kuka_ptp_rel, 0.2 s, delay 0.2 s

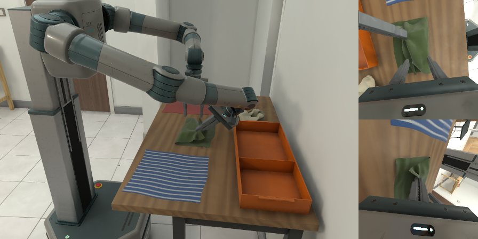R joints 72 13 -93 49 119 -99 -47, 574 -67 49, -68 24 -69, -70 3 71, 2. L joints 76 28 -94 109 -105 72 -11, 537 34 71, 2 -21 -98, -100 4 -3, 62. Torso joints 773. Base. Camera 639 -1117 625, -13 88 -45, 99 14 -1

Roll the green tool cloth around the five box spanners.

R: PTP_REL {A1 0.06, A2 0.16, A3 -0.04, A4 0.59, A5 -0.21, A6 0.38, A7 0.29}
R: GRIP(0.0)
